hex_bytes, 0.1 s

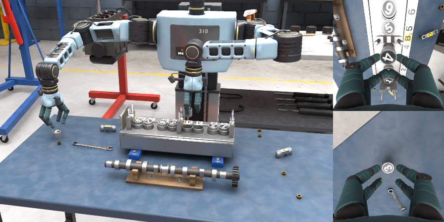R -465 645 1326, 1 100 0, 65 0 76, 32, tips 18 -24 131, 19 24 131, -19 24 131, -19 -24 131. L 93 534 1199, 1 100 0, 18 0 98, 29, tips 18 22 131, 19 -23 131, -19 -6 126, -19 7 126. Base. Camera 1516, 0 41 91, 100 1 0

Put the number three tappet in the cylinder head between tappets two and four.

801801826800800800B70800800800800800800800800800800800800801801827800800800DFC8008008008008157F98008147F88007F4800800800800
